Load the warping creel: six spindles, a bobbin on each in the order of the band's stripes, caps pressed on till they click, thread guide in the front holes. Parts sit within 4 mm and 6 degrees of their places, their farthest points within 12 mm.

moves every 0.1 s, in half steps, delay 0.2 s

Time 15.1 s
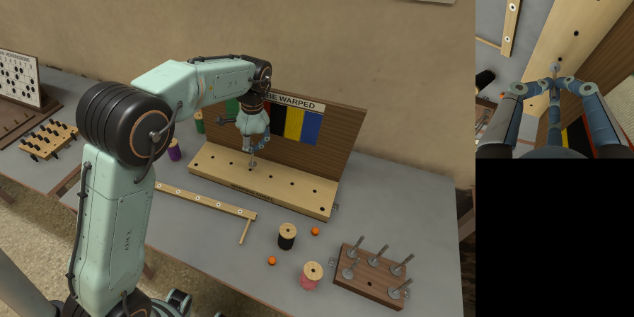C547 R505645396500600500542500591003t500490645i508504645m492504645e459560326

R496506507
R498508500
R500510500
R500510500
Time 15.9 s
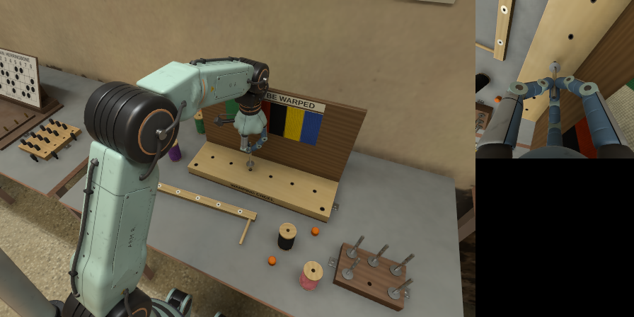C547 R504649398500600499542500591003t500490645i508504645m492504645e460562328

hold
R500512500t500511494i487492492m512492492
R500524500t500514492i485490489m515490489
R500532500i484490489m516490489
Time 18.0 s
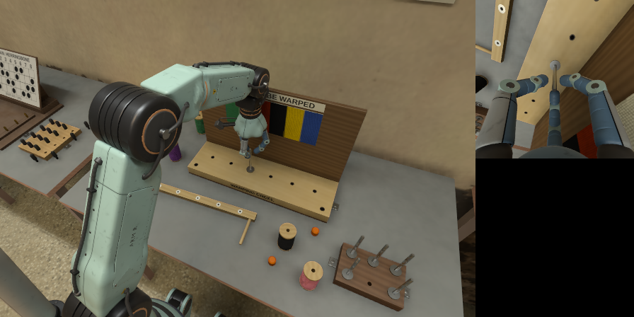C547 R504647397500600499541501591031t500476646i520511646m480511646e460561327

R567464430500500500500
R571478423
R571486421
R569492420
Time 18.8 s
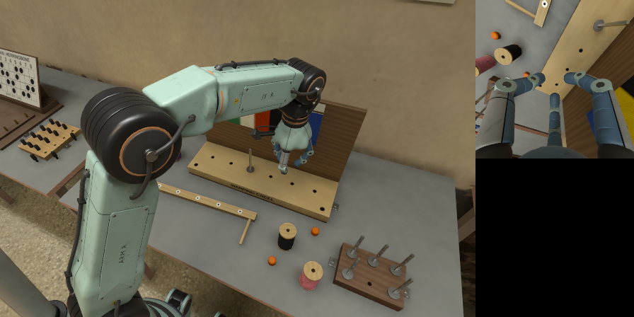C547 R532636366500600500541500591035t500474646i522512646m478513647e465557315

R570510418
R567512420
R568514418
R568512418500500500500
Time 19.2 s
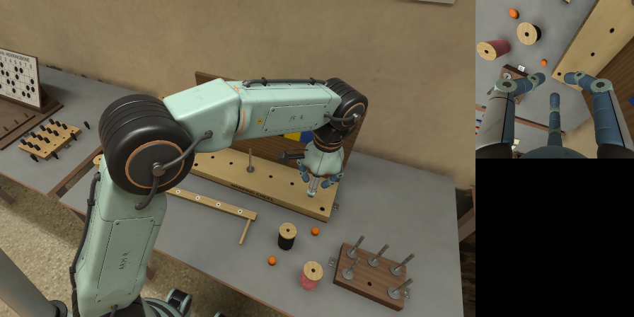C547 R547637348500600500541500591035t500474646i522512646m478513647e472559311

R568512418
R568512418
R568514418
R567512420
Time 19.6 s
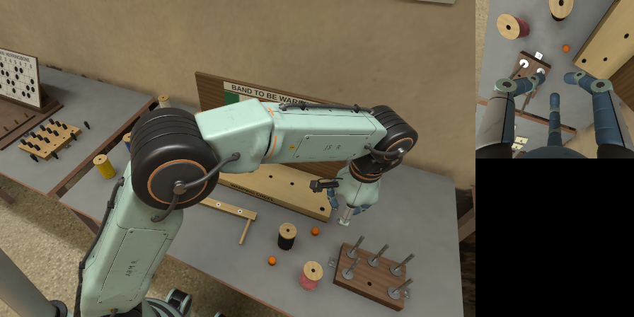C547 R562640330499600500541500591035t500474646i522512646m478513647e482563307

R567510420
R570508418
R567506422
R556506434
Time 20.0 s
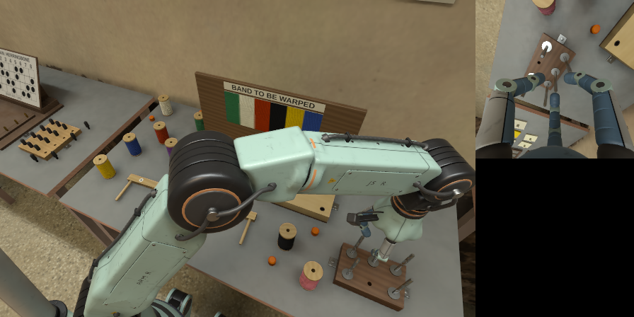C547 R576642313499600500541500591035t500474646i522512646m478513647e494569301

R543506452
R522502474
hold
R500500500
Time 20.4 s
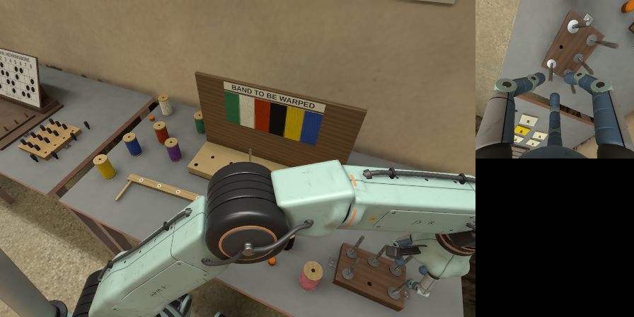C547 R588643299499600500541500591035t500474646i522512646m478513647e502576296

hold
R502504500t500506500i496498500m505497500
R502522500500502498500t500512500i490495500m511494500
R502544500t500512500m511494500
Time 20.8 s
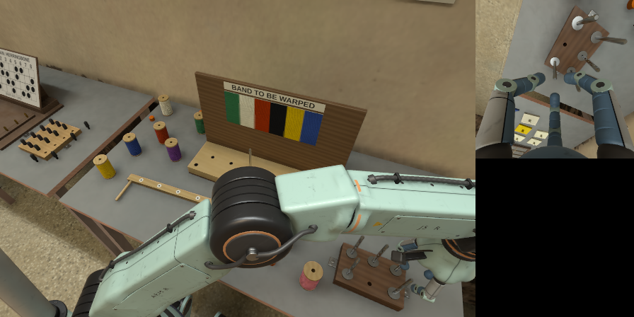C547 R588644299500600500541500591034t500475646i522512646m478513647e502576296

R500552500t500510500i490495500m510494499
R500550500t500505500i496498500m505497499
R500536500t500503500i496498500m503498500
R500522500t500503499i497498499m503498499
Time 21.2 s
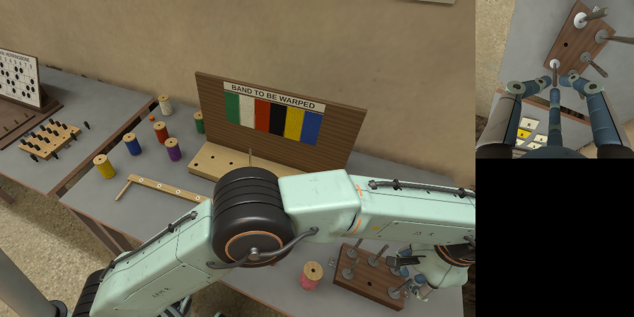C547 R588652299500600500542500591010t500488647i512507647m489507647e503577297

R500510500t500506497i492495496m508495496
Rt500502499i498499499m502499499
Rt500504498i495497497m506497497
Rt500506497i492495495m509495495
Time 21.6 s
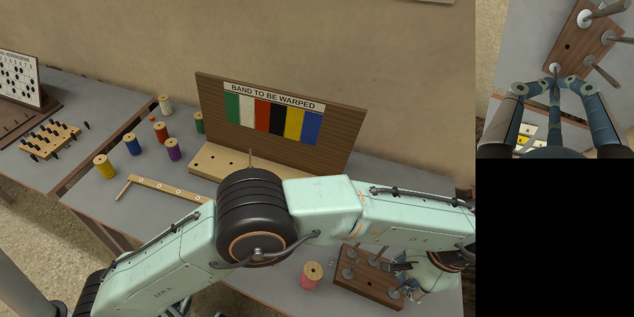C547 R588657299500600500542500591004t500490646i509505646m492505646e503578297

Rm508495495
Ri493496496m507496496
hold
Ri493497497
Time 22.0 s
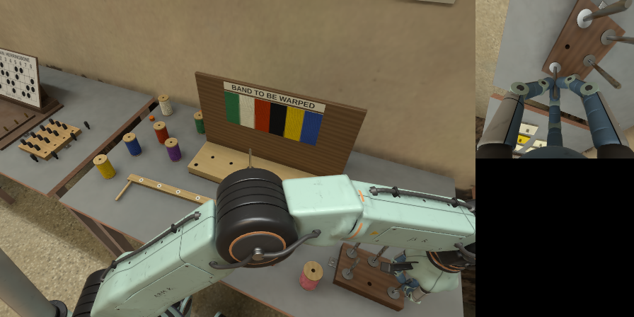C547 R588657299500600500542500591003t500490646i509505646m492504646e503578297

hold
hold
R500468500
R498434502t500505498m506497497
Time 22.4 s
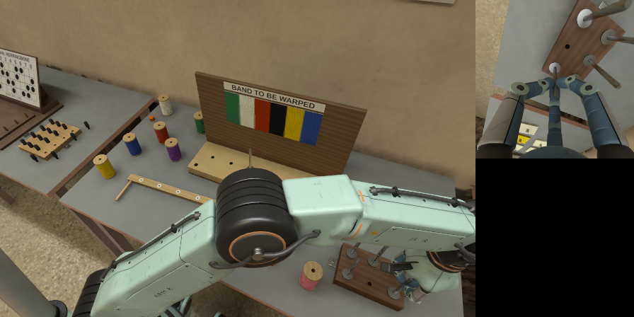C547 R588657299501600500542500591004t500491646i509505646m492505646e503578297

R488412510i494496497
R474410519t500504498
R456418534i495497497m505497497
R441432549t500503498
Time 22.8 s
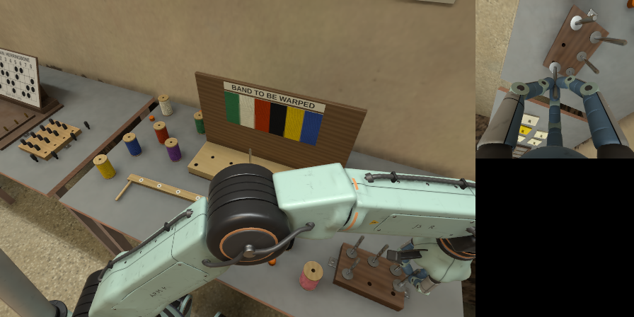C547 R585640302501600500542500591004t500491646i510505646m492505646e499573297

R431450559i495498498m504498498
R427460567
R428470573t500504498i494497497m505497497
R431480580t500505498m506497497
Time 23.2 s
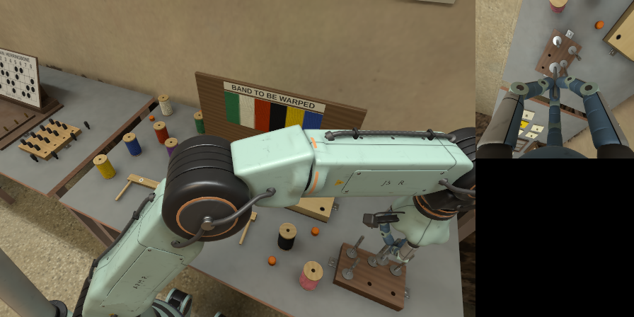C547 R571628314501600500542500591004t500490646i510505646m492505646e485563302

R436490585
R439498588
R447506591
R452516594
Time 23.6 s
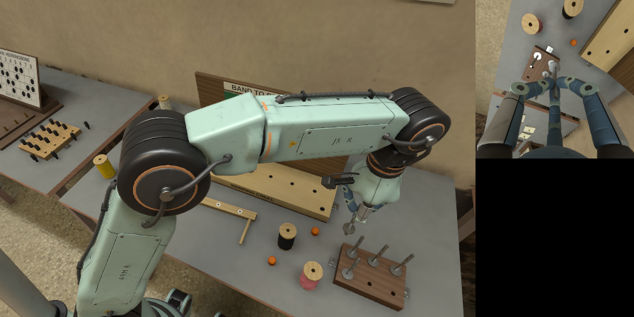C547 R557625332501600500542500591004t500491646i509505646m492505646e474558307

R462524596t500503498i495497497m505498497
R468530598t500503499m504498498
R472538596i496498498
R475542593i495497497m505497497
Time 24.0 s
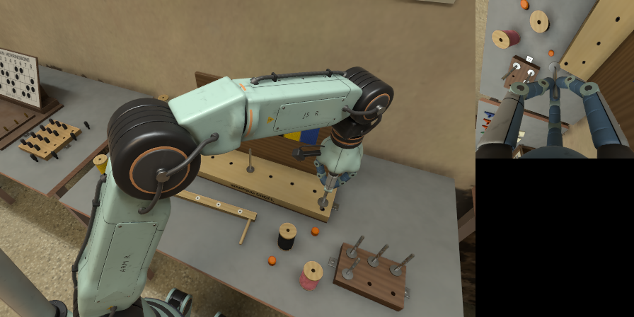C547 R548630352501600499542500591004t500490646i509505646m492505646e472559313

R474546589t500504498
R472548586i496498498m504498498
R474544568t500503498m503498498
R479536551
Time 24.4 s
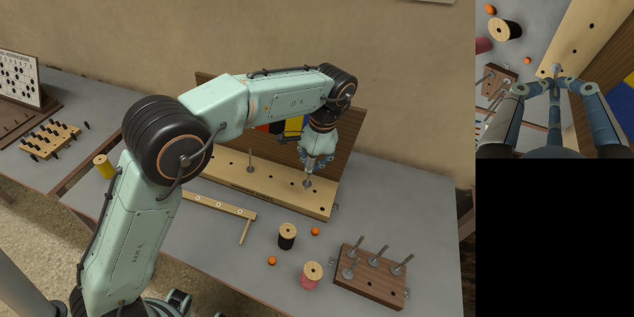C547 R542640372500600499542500591004t500491646i510505646m492505646e474564322

R489520526
Rt500504498i495497497m505497497
Rt500505498i493496497m507497497
Ri492496496m507496496
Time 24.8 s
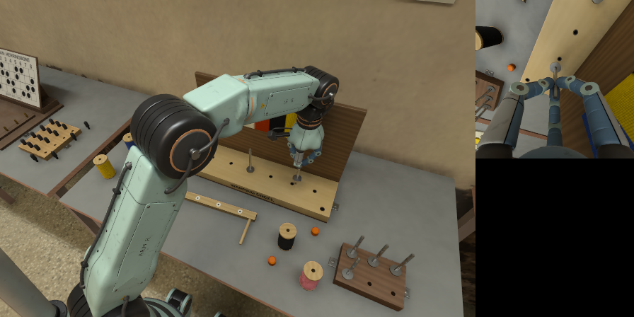C547 R540645379500600500542500591004t500490646i510506646m491505646e474566325

hold
Ri493496496
R495500505t500504498i494497497m505497497
R487504516502500502500i495497497m505498498
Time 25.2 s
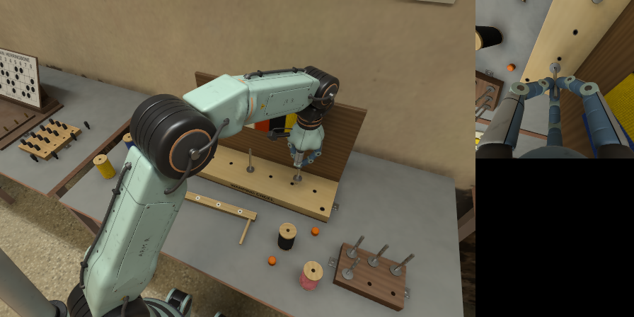C547 R540645379500600500542500591004t500491646i509505646m492505646e474566325

R484506517t500503498
R492506511m504498498
R497506504502500500500
R500510500t500502499i497498498m503499498
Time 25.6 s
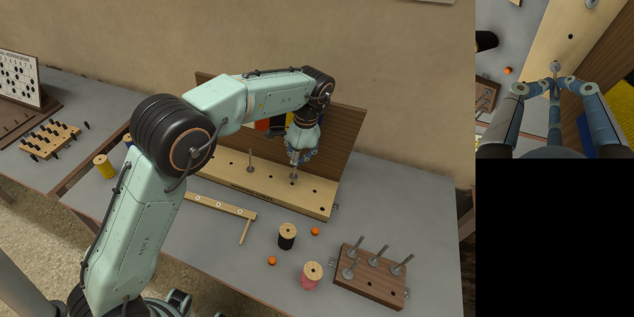C547 R537646382500600501542500591004t500490646i509505646m492505646e474566326

R500510498t500503499i496498498m504498498
R500508500
R500508500t500504498i494497497m505497497
R500508500
